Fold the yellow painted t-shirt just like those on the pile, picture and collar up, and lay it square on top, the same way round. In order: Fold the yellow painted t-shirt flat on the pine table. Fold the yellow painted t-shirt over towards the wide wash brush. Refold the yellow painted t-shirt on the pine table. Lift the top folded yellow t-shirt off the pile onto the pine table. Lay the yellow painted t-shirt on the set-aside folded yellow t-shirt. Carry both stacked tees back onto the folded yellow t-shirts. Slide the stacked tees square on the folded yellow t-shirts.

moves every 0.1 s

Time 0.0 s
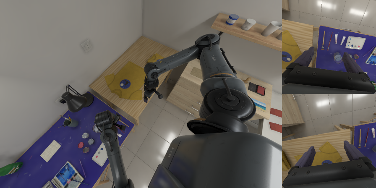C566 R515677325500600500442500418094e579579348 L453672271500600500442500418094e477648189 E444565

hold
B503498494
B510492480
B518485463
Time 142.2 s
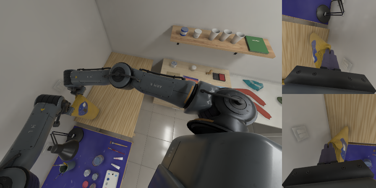C566 R379662330453587513584549476003e482579304 L369663294453588513416452524003e421571220 E444565

R510513497499500498500 L510513498500500498500e499506498
R514514497500500497500 L514515496500500498500
R517515495499500497500 L517515495499500497500
R519515495499500497500 L519515495499500497500
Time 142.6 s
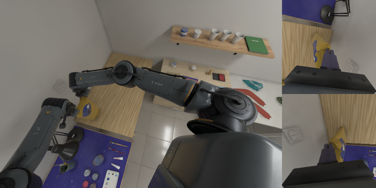C566 R384668328456589513586546476003e485580309 L374668292456589513415454524003e420574219 E444565

R522517495499500497500 L521517495499500496500
R523519494499500496500 L523519494499500496500
R523521494499500496500e506501510 L524521494499500496500
R525523493499500496500e508504511 L525522493499500496500
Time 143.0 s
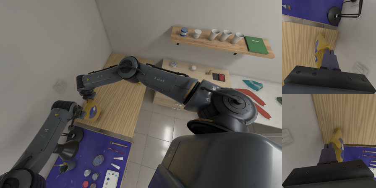C566 R395678325462592511588540475003e489581315 L385678289462592511412460525003e420578218 E444565

R526523494499500496500e508507511 L526523493499500496500
R527524493498500495500 L526524493499500495500
R526525493498500495500 L526525493499500495500
R527527493499500495500 L527527493499500495500
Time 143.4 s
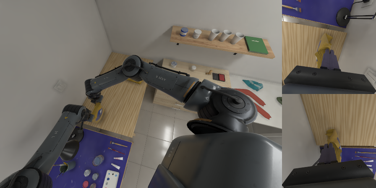C566 R407688322468594509591533474003e493584319 L396688286468594509409467526003e420584217 E444565

R528528492499500495500 L529528493498500495500
R528528493499500496500 L529528493498500496500e507515502
R529529494499500495500 L528528493499500496500e507515502
R529529492498500495500 L528530492499500495500e507517501
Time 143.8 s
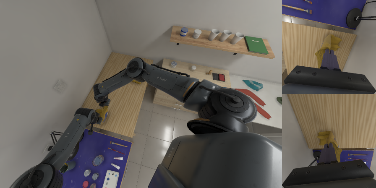C566 R418699319474596508593527474003e496590321 L408699283474596507407473526003e423591217 E444565

R528530492498500495500 L527530492499500495500e508518501
R528530493499500495500 L528530493499500495500
R526529493499500496500 L527529493499500495500
R525528493499500496500 L525528493499500496500
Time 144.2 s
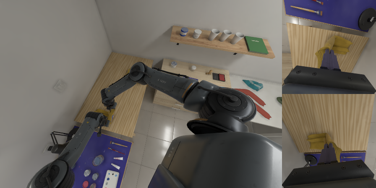C566 R431714315482598505594519473003e500597321 L421714279482598505405481527003e427599218 E444565

R523526494499500496500 L523526494499500496500
R520522495499500497500e501510496 L520522495499500497500
R517519495499500497500e501509495 L517519495499500497500
R513516497 L513516497
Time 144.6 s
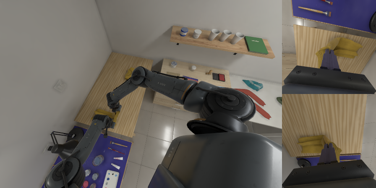C566 R441725312487599504595513473003e501602320 L431725276487599504405487527003e433607218 E444565

R510513498500500498500 L509513497500500498500
R505506499 L505507499
R501501499
hold
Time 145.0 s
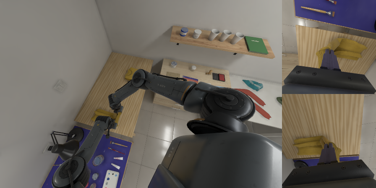C566 R443728311489599503595512473003e502605319 L433729276489599503405488527003e435609218 E444565

hold
R500500500
hold
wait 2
Re500500502 Le498499501
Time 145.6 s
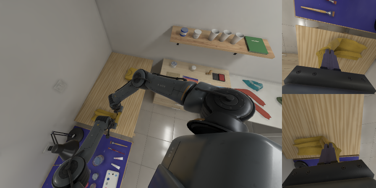C566 R443728311489599504595512473003e502605319 L433729276489599504405488527003e435609218 E444565

L500499500
Re500501504 Le496501499
R500499500e501501505 Le495503498
Re501502506 L501500499e494504498
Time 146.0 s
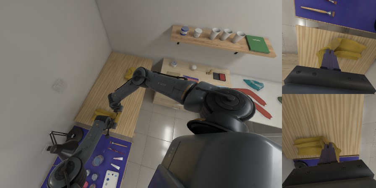C566 R443726311489599504595512473003e502603320 L433726276489599503405488527003e433607218 E444565

Re501502506 Le494503499
Re501503506 Le493504499
Re501503507 Le493505498
Re501504507 Le493505498
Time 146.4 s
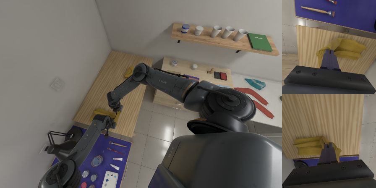C566 R443720311488599504595512473003e502599323 L433720276489599504405488527003e430603217 E444565

Re502504507 Le493505498
Re502505508 Le492506498
Re502505508 Le492506498
Re502505508 Le492507498
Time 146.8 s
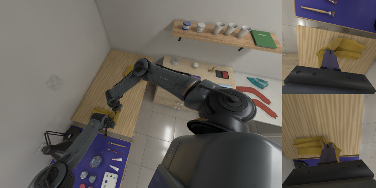C566 R443713311489599504595512473003e503594326 L433713275489599504405488527003e426599216 E444565

Re502505508 Le492507498
Re503507507 Le493508498
Re503506507 Le494507498
Re502506506 Le494508498
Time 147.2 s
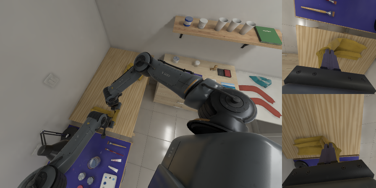C566 R443705311488599504595512473003e505588330 L433705275489599504405488527003e423593215 E444565

Re502507506 Le494508498
Re503507506 Le494508498
Re503507506 Le494508498
Re503508506 Le495509498
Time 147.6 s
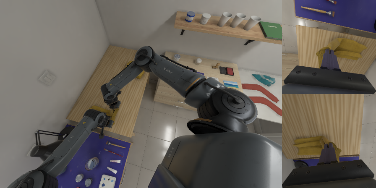C566 R443696311488599504595512473003e506582332 L433696275489599504405488527003e420588214 E444565

Re503507505 Le495509498
Re502507505 Le496509498
Re503508504 Le496508498
Re503507504 Le497507499
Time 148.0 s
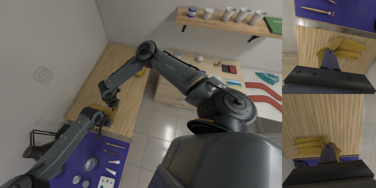C566 R443687311488599504595512473003e508577335 L433687275489599504405488527003e418584213 E444565

Re502506503 Le497507499
Re502507503 Le497508499
Re503507503 Le497509498
Re502507503 Le497507499
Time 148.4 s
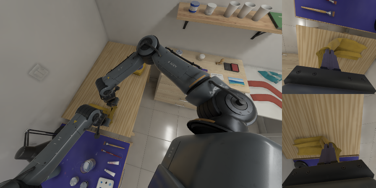C566 R443680311489599504595512473003e509573336 L433680276489599504405488527003e416579212 E444565

Re503507503 Le497508499
Re503509503 Le497510498
Re503509503 Le497509498
Re503509502 Le498509499
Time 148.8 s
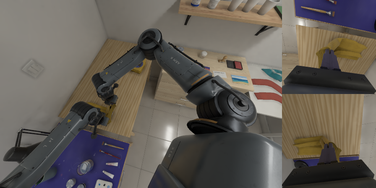C566 R443670311488599504595512473003e510567337 L433670276489599504405488527003e415573211 E444565

Re503509502 Le498509499
Re503509502 Le498510499
Re503509501 Le499510499
Re503508501 Le499508499
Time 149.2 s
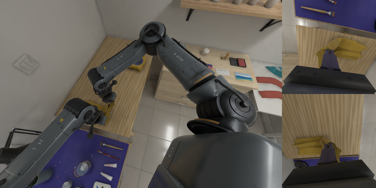C566 R443660311488599504595512473003e512561338 L433660276489599504405488527003e414568210 E444565

Re503507501 Le499506499
Re502507501 Le500507499
Re502507501 Le500507500
Re501506500 Le500506500
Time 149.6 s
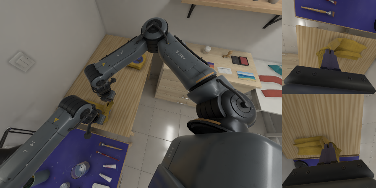C566 R443654311489599504595512473003e513559338 L433654276489599503405488527003e413565210 E444565

R500502500e501505500 Le501506499
Re501504500 L500501500e501505499
Re501504500 Le500504500
Re501503500 Le500503500
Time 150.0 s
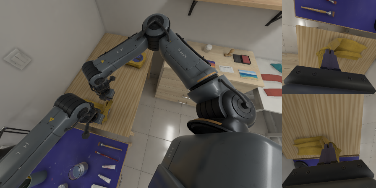C566 R443650311489599504595512473003e513556338 L433650276489599504405488527003e413562209 E444565

hold
Re501503500 Le500503500
hold
hold
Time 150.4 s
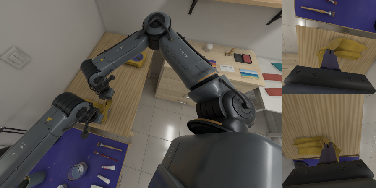C566 R443648311489599503595512473003e514555338 L433648275489599503405488527003e413561209 E444565

hold
hold
hold
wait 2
R505506498499500499500 L505506499499500499500e502497503
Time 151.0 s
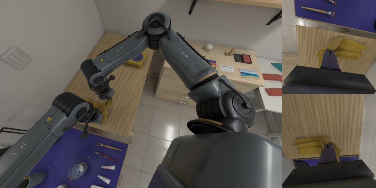C566 R443648311489599504595512473003e514555338 L433648276489599503405488527003e413561209 E444565

R511512496499500498500 L511512497e504495506
R516516496 L515516496e504495506
R517518496 L517518495e504496506
R518522495 L518521495e506495509
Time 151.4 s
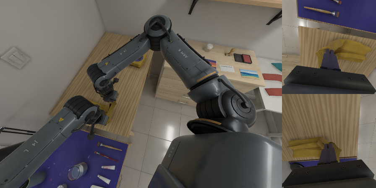C566 R449655309490599503596510473003e516558340 L439655274489599503404489527003e415559212 E444565

R519523495 L519522495e508499512
R520525495 L520525495500499499500e505510509
R521526495 L521527494e504517508
R521527494 L520527494
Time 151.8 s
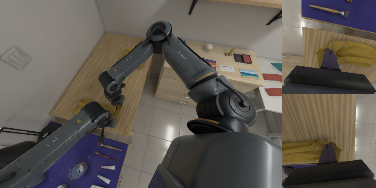C566 R458666307490599503596510473003e519565342 L448666271490599502404490527003e418563216 E444565

R519527495 L520527495
R519528495 L519528495
R518527495 L518527495e505525505
R516525495 L516525496
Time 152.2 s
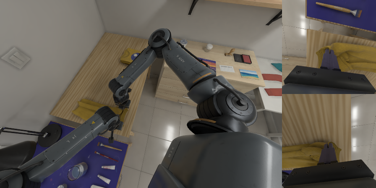C566 R466678305490599503596510473003e522572344 L456678269490599502404490527003e421573220 E444565

R515524496 L514524496
R513522497 L512522497
R511520498 L511519497
R509515498e502507500 L510515497
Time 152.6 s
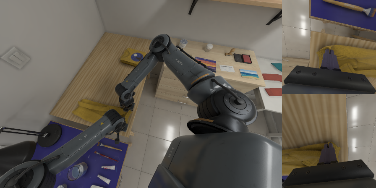C566 R472688303490599503596510473003e524578344 L462688267490599502404490527003e424580222 E444565

R508512498e501504500 L508512498
R506508498 L506509499
R505506498 L504506499
L503503499
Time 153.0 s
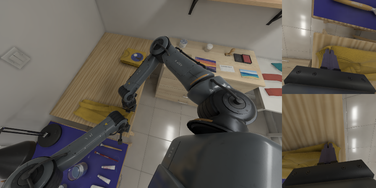C566 R475692302490599503596510473003e525580344 L465692267490599503404490527003e426584223 E444565

hold
hold
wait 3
R501501499
hold
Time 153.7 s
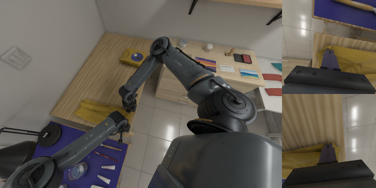C566 R475692302490599503596510473003e525580344 L465692266490599503404490527003e426584223 E444565

hold
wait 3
R500502500499500497500 L500502500499500497500
R500503500498500494500 L500503500499500494500
R499503500498500493500 L500503500499500493500
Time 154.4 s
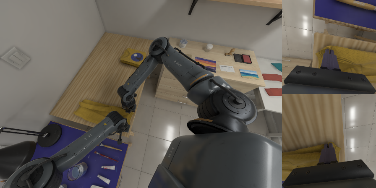C566 R475693302494600501596506473003e523581343 L465693267494600502404494527003e425584222 E444565

R500503500499500494500 L500503499498500494500
R501502500499500496500 L500502500499500496500
R501502500
hold
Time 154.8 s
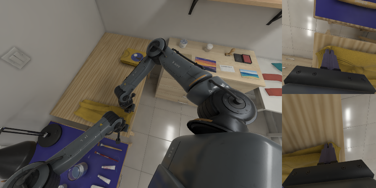C566 R475693302501600499596499473003e520581342 L465693267500600500404500527003e423585220 E444565

L501501499
hold
hold
L500502499
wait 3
R502502499500500500510 L501502499499500500510
R503502499 L503502499
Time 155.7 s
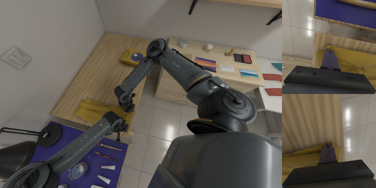C566 R475693302501600499596499473003e520581342 L465694267500600500404500527003e423585220 E444565

R506502499500500500520 L505501498500500500520
R508502498 L506501497
R506501498500500500514 L506501498500500500508
R504500499 L505500499
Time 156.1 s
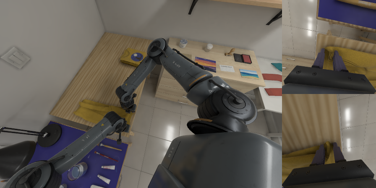C566 R478694301501600500596499473031e521581342 L467694266500600500404500527031e424586220 E444565

R504500499500500500506 L504500499500500500506
R504501499 L504501499
R504502499 L505502499
R506502499 L506502498
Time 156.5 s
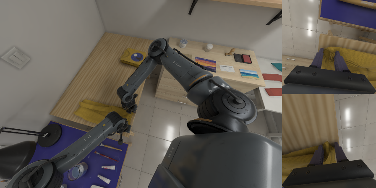C566 R479694301500600500596500472038e522582343 L469694265500600500404500527037e425587221 E444565

R509502498 L508502498
R510503497 L510502497
R511503497 L511501497
R512502496 L511502497
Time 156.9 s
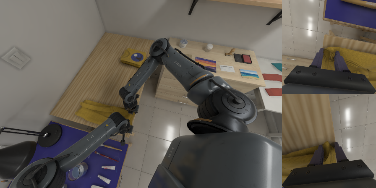C566 R482694300500600500596500472038e525582343 L472694264500600500404500527037e426588222 E444565

R513502496 L511502497
R511503497 L511501496
R509503498 L509502497
R507502498 L505502498
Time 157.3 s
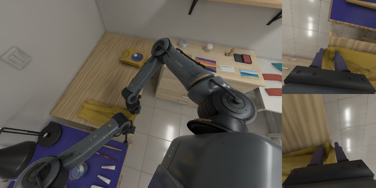C566 R486694299500600500596500473038e527582344 L476695263500600500404500527037e427589223 E444565

hold
hold
hold
hold
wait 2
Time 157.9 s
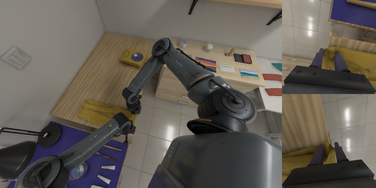C566 R487694299500600500596500472038e527582344 L476694263500600500404500527037e427589223 E444565

R502496499 L502495499
R502489499 L502488499
R501484500 L500484500500500500500
R499481501 L498481501
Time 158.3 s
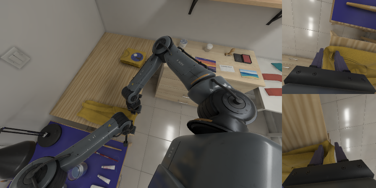C566 R487691298500600499596499473037e528580345 L477691263500600500404500527037e426586223 E444565

R499482501 L499482501
R499485500 L499485500500501500500
R498490498500504500500 L492490504499504500500
R496494498500508500500 L484494508499508501500
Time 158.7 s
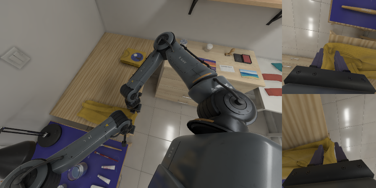C566 R487684298500600500596500472037e529577346 L476684263500600500404500529037e425582222 E444565

R495496498500510500500 L478496510499511502500e498487501
R494496498500512500500 L476496512499512502500e499486502
R494496497500513500500 L475496513499512501500e499489501
R494495497500513500500 L474496513499513501500e499487501
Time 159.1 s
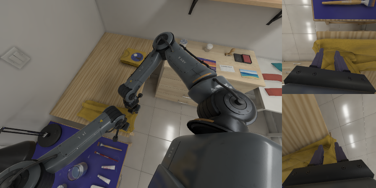C566 R484681297500600500589500454037e527576345 L465681269497600498411498546037e424577223 E444565

R494495497500514500500e493497498 L472495513499514502500e500488500
R493495497500515500500 L471494515499515502500e500490501
R493495497500516500500 L469494516499516502500e502488504
R493495497500516500500 L468495516499516502500
